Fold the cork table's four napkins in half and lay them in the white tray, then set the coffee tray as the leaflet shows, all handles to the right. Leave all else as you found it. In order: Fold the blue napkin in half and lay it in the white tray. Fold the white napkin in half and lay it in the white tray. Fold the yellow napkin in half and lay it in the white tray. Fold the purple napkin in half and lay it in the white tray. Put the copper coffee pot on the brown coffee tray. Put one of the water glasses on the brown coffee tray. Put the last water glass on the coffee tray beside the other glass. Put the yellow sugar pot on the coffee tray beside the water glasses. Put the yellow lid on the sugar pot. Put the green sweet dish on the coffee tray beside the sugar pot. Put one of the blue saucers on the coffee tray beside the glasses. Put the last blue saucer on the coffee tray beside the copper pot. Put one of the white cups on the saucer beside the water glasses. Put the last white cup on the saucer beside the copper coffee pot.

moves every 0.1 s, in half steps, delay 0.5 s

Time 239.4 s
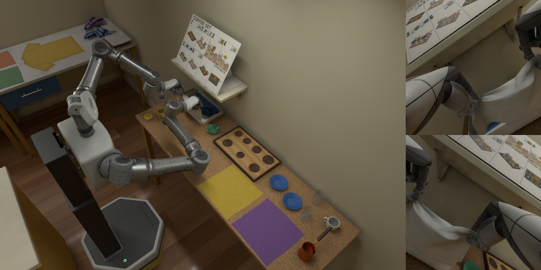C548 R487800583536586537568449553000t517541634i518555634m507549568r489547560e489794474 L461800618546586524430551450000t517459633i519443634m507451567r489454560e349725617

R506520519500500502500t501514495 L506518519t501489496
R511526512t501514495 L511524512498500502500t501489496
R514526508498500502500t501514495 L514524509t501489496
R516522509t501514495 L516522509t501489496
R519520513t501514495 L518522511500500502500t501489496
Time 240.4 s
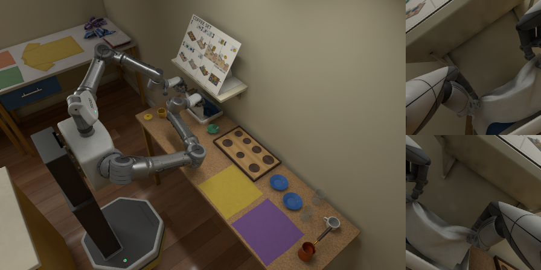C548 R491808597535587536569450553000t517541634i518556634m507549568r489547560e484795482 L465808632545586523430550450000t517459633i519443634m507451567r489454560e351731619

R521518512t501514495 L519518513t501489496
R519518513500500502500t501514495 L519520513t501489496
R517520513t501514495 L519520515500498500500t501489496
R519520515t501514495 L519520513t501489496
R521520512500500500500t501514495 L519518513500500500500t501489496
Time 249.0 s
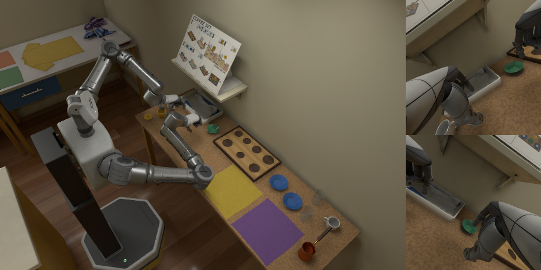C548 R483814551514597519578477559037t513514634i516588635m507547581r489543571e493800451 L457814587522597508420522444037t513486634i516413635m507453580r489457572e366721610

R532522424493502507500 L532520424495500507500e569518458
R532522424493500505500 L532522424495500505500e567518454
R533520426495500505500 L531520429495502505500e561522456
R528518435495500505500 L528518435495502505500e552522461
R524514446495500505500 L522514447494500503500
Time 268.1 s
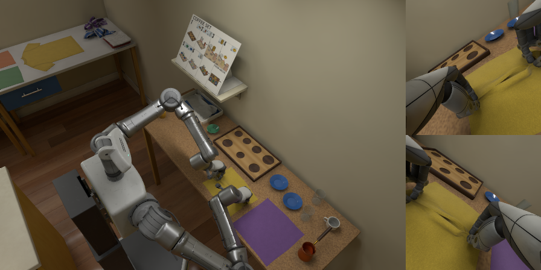C548 R543838442496600506580500560000t517542633i518558634m507548567r489546561e530800336 L517838477504600494418500443000t517460632i519444633m507452568r488453560e455738525

R498488500t501511496 L496488501t500491497i501508498
R498490500t501511496 L496492501t500491497
Rt501512496 L498494500t500490497i501508497
R496496501t501512496 Lt500489497i501508497
Rt501512496 Lt501489497
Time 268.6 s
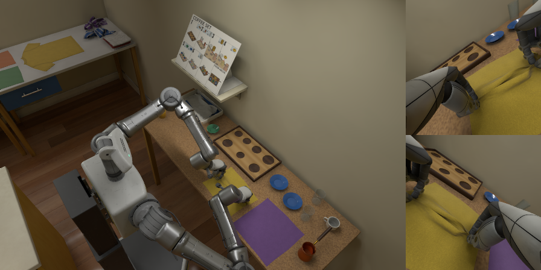C548 R543836442495600505580501560000t517542633i518558635m507548567r489546561e530799335 L517836477504600494418500443000t517459633i519443633m507452568r488453560e455736525

Rt501512496i502488495 Lt501489496
R498498500t501512496 Lt501488496i502509496
Rt501512496 Lt501488496
R498490500t501512496 L496490501t501488496
R498482500502498498500t501512496 L496482501500500498500t501489496
R496472501503498495500t501512496 L498472500501500496500t501489496
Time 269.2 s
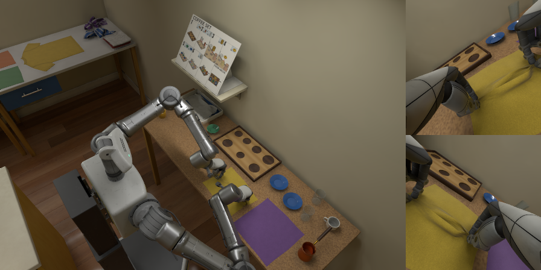C548 R543835442495600505580501560000t517542633i518557635m507548567r489546561e531798336 L517834477504600494418500443000t517459633i518444634m507452568r488453560e454735526

R496464503503500495500t501512496 L498464502503500495500t501489496
R498458502503500495500t501512496 L498458502503500495500t501489496
R501456504505500495500t501512496 L499456504503500495500t501489496
R501456504505500493500t501512496 L499456504505500493500t501489496
R499454506507500493500t501512496 L499456506507498493500t501489496
R499454506507500493500t501512496 L499456506507498493500t501489496
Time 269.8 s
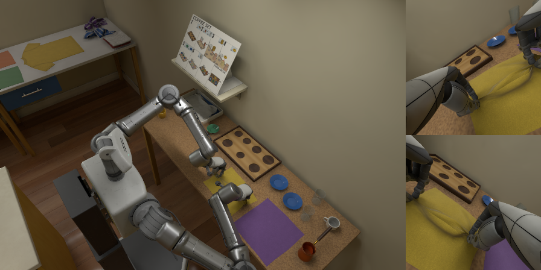C548 R543830442497600507580498561000t517542634i518557635m507548567r489546561e531796335 L517830477506600495418502443000t517459633i519443634m507452568r488453560e453733526

R500456508506500491500t501512496 L499456506506500491500t501489496
R500456512506500491500t501512496 L498456511506500491500t501489496
R499458516506498491500t501512496e507504517 L497460517506500491500t501489496
R496462521508498490500t501512496e502534530 L498462521508500490500t501489496
R495464525510500488500t501512496e498556543 L497466525510500488500t501489496
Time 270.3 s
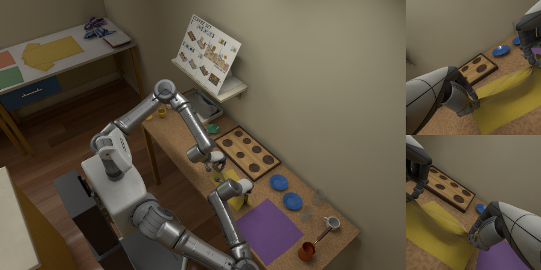C548 R544819444503599512579490560000t517542634i518558635m507548567r489546561e533792336 L518818479512599500419509442000t517459633i519443634m507452568r488453560e450725526

R496468529510500488500t501512496e501544547 L494468530510500488500t501489496
R494472534508500488500t501512496 L492472534508498488500t501489496
R493478536508500488500t501512496 L491478536508498488500t501489496
R489480539508500488500t501512496 L491480538508500490500t501489496
R487484539506500491500t501512496 L487486539507500493500t501489496
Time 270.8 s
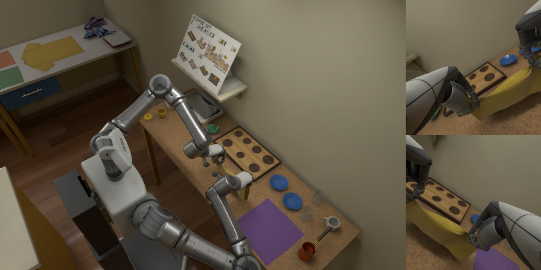C548 R544808448512598518577479560000t517542634i518558635m507548567r489546561e535793340 L518807483521598506420520443000t517459633i519443634m507452568r488453560e446718526

R485488540505500493500t501512496 L486488542505500493500t501489496
R484492542503500495500t501512496 L484492542503500495500t501489496
R482494542503500495500t501512496 L481496540503498495500t501489496e475498519
R482496542504500497500t501512496 L481500540t501489496e475498519
R481498540504500497500t501512496 L481498540504500497500t501489496
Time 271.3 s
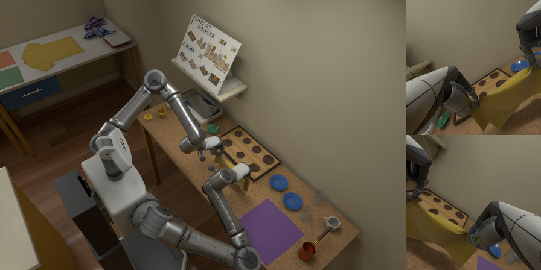C548 R543801458522594526575467558000t517542634i518558635m507548567r489546561e536800352 L517801493531594513423533445000t517459633i519443634m507452568r488453560e439713529

R481498540t501512496 L481498540504500497500t501489496
R481498540503500495500t501512496 L479498541504500497500t501489496
R479498541t501512496 L481498540501500496500t501489496
R479498541504500497500t501512496e499502545 L481500540501500496500t501489496
R481498540504500497500t501512496 L481500540t501489496
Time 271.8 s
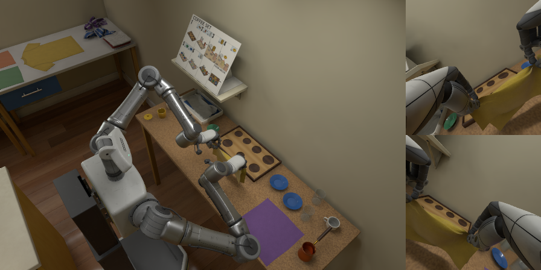C548 R540800469525592528573462557000t517542634i518558635m507548567r489546561e538803366 L514800505534593516425537445000t517459633i519443634m507452568r488453560e432712535

R481498540t501512496 L481498540504500497500t501489496
R481498540501498496500t501512496 L481498540t501489496
R481498540503498495500t501512496 L481498540502500498500t501489496
R483496540504500497500t501512496 L481498540501500496500t501489496
R481498538504500497500t501512496 L483498540503500495500t501489496
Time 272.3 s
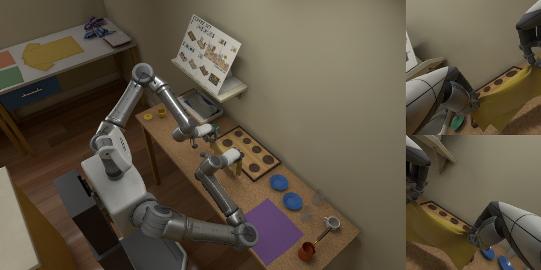C548 R536800481528591531572459556000t517542634i518558635m507548567r489546561e538805379 L510800516537591518426541447000t517459633i519443634m507452568r488453560e423713542

R481498538t501512496 L481498540t501489496e470504512
R483498538504500497500t501512496 L483498538504500497500t501489496
R484498534t501512496e493494536 L484498534t501489496
R485498529502500498500t501512496 L485498529502498498500t501489496
R490498522502500498500t501512496 L490498520t501489496
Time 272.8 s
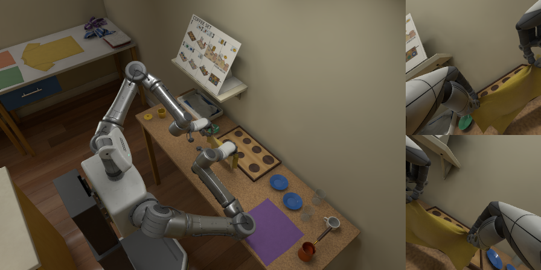C548 R532800492530590532571456555000t517542634i518558635m507548567r489546561e536805391 L505800527540590519427544448000t517459633i519443634m507452568r488453560e413714548

R492498514502500498500t501512496 L492498514502500498500t501489496
R495498505t501512496 L495498507t501489496
R498498500t501512496 Lt501489496
Rt501512496 Lt501489496
Rt501512496 Lt501489496
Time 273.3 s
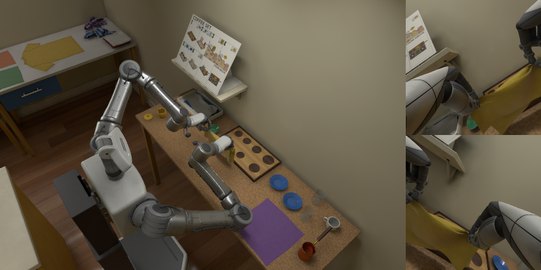C548 R528800502532588534570454554000t517542634i518558635m507548567r489546561e534805401 L502800537542588521428546448000t517459633i519443634m507452568r488453560e404715552

Rt501512496 Lt501489496
Rt501512496 Lt501489496
Rt501512496 L499498496t501489496
R499498496t501512496 Lt501489496
Rt501512496 Lt501489496
Rt501512496 Lt501489496
Rt501512496 L500496498t501489496
Rt501512496 Lt501489496
Rt501512496 Lt501489496
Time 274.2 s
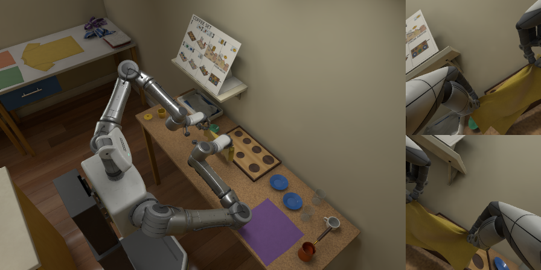C548 R527800504533588534570453554000t517542634i518558635m507548567r489546561e534805404 L501800539542588522428547448000t517459633i519443634m507452568r488453560e402716553

Rt501512496 Lt501489496
Rt501512496 Lt501489496
Rt501512496 Lt501489496
Rt501512496 Lt501489496
Rt501512496 Lt501489496
Rt501512496 Lt501489496
Rt501512496 Lt501489496
Rt501512496 Lt501489496
Rt501512496 Lt501489496
Rt501512496 Lt501489496
Rt501512496 Lt501489496
Rt501512496 Lt501489496
Rt501512496 Lt501489496
Rt501512496 Lt501489496
Rt501512496 Lt501489496
Rt501512496 Lt501489496
Rt501512496 Lt501489496
Rt501512496 Lt501489496
Rt501512496 Lt501489496
Rt501512496 Lt501489496
Rt501512496 Lt501489496
Rt501512496 Lt501489496
Rt501512496 Lt501489496
Rt501512496 Lt501489496
Rt501512496 Lt501489496
Rt501512496 Lt501489496
Rt501512496 Lt501489496
Rt501512496 Lt501489496
Rt501512496 Lt501489496
Rt501512496 Lt501489496
Rt501512496 Lt501489496
Rt501512496 Lt501489496
Rt501512496 Lt501489496
Rt501512496 Lt501489496
Rt501512496 Lt501489496
Rt501512496 Lt501489496
Rt501512496 Lt501489496
Rt501512496 Lt501489496
Rt501512496 Lt501489496
Rt501512496 Lt501489496
Rt501512496 Lt501489496
Rt501512496 Lt501489496
Rt501512496 Lt501489496
Rt501512496 Lt501489496
Rt501512496 Lt501489496
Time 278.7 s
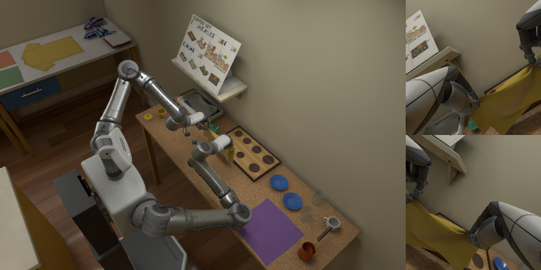C548 R527800503533588534570453554000t517542634i518558635m507548567r489546561e534805403 L501800539542588522428547448000t517459633i519443634m507452568r488453560e402716553

Rt501512496 Lt501489496
Rt501512496 Lt501489496
Rt501512496 Lt501489496
Rt501512496 Lt501489496
Rt501512496 Lt501489496
Rt501512496 Lt501489496
Rt501512496 Lt501489496
Rt501512496 Lt501489496
Rt501512496 Lt501489496
Rt501512496 Lt501489496
Rt501512496 Lt501489496
Rt501512496 Lt501489496
Rt501512496 Lt501489496
Rt501512496 Lt501489496
Rt501512496 Lt501489496
Rt501512496 Lt501489496
Rt501512496 Lt501489496
Rt501512496 Lt501489496
Rt501512496 Lt501489496
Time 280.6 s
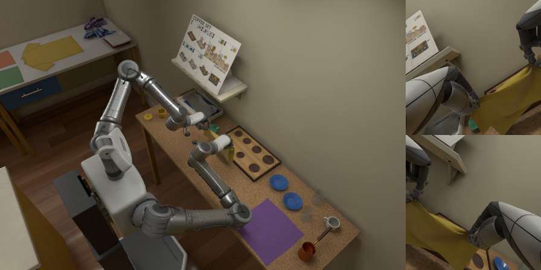C548 R527800503533588534570453554000t517542634i518558635m507548567r489546561e534805403 L501800539542588522428547448000t517459633i519443634m507452568r488453560e402716553

Rt501512496 Lt501489496
Rt501512496 Lt501489496
Rt501512496 Lt501489496
Rt501512496 Lt501489496
Rt501512496 Lt501489496
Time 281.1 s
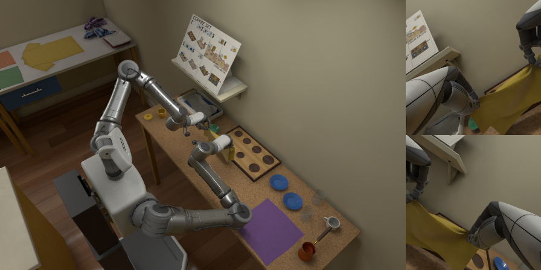C548 R527800503533588534570453554000t517542634i518558635m507548567r489546561e534805403 L501800539542588522428547448000t517459633i519443634m507452568r488453560e402716553

Rt501512496 Lt501489496
Rt501512496 Lt501489496
Rt501512496 Lt501489496
Rt501512496 Lt501489496
Rt501512496 Lt501489496
Rt501512496 Lt501489496 B500501500
Rt501512496 Lt501489496 B500507500
Rt501512496 Lt501489496 B500518500
Rt501512496 Lt501489496 B500529500
Rt501512496 Lt501489496 B500540500
Rt501512496 Lt501489496 B500549499
Rt501512496 L496500501t501489496 B500557499
Rt501512496 Lt501489496 B501562500
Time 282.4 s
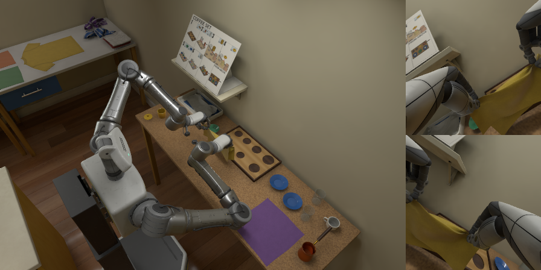C548 R527800504533588535570453554000t517542634i518558635m507548567r489546561e533805404 L501799539542588522428547449000t517459633i519443634m507452568r488453560e401716553

Rt501512496 Lt501489496 B501565500
Rt501512496 Lt501489496 B500565499
Rt501512496 Lt501489496 B500563499
Rt501512496 Lt501489496 B500560500
Rt501512496 Lt501489496 B500553500
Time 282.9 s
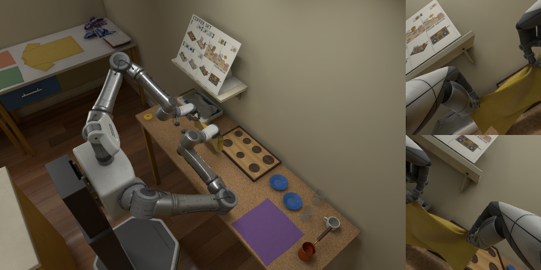C548 R511800524533588534570453554000t517542634i518558635m507548567r489546561e519805422 L485800560542588522428547449000t517459633i519443634m507452568r488453560e388716571

Rt501512496 Lt501489496 B501545500
Rt501512496 Lt501489496 B501536500
Rt501512496 Lt501489496 B500525500
Rt501512496 Lt501489496 B500513500
Rt501512496 Lt501489496
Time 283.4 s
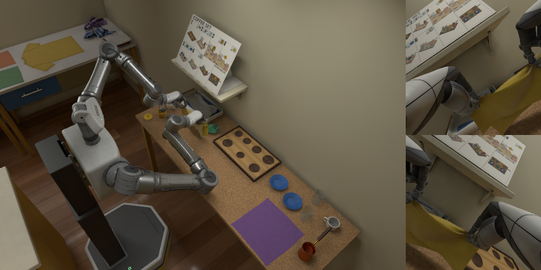C548 R490799552533588534570453554000t517542634i518558635m507548567r489546561e498805449 L464800587543588521428547449000t517459633i519443634m507452568r488453560e367716599

Rt501512496 Lt501489496
Rt501512496 Lt501489496
Rt501512496 Lt501489496
Rt501512496 Lt501489496
R498498498t501512496 Lt501489496
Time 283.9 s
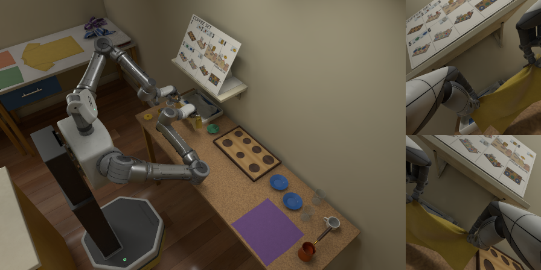C548 R481799563533588534570453554000t517542634i518558635m507548567r489546561e488805462 L456800598543588521428547449000t517459633i519443634m507452568r488453560e357716612

Rt501512496 Lt501489496
Rt501512496 Lt501489496
Rt501512496 Lt501489496
Rt501512496 Lt501489496
Rt501512496 Lt501489496
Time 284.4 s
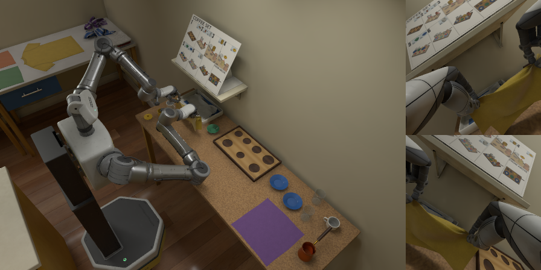C548 R482800563533588534570453554000t517542634i518558635m507548567r489546561e488805463 L456800598542588521428547449000t517459633i519443634m507452568r488453560e357716612

R500498500t501512496 L500498500t501489496
R501496506t501512496 L501496506t501489496
R503494514t501512496 L503494514t501489496
R504492520502500498500t501512496 L504492520502500498500t501489496
R507490523t501512496 L505490526t501489496
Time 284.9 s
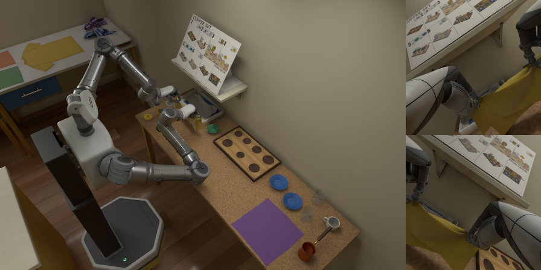C548 R482800562533588534570453554000t517542634i518558635m507548567r489546561e488805463 L456800598542588521428547449000t517459633i519443634m507452568r488453560e357716612

R507490527502500498500t501512496 L507490527502500498500t501489496
R508490529504500497500t501512496 L509490527502500498500t501489496
R508490529t501512496 L507490527502500498500t501489496
R507492527t501512496 L507490527502500498500t501489496
R507492527502500498500t501512496 L508488529504500497500t501489496
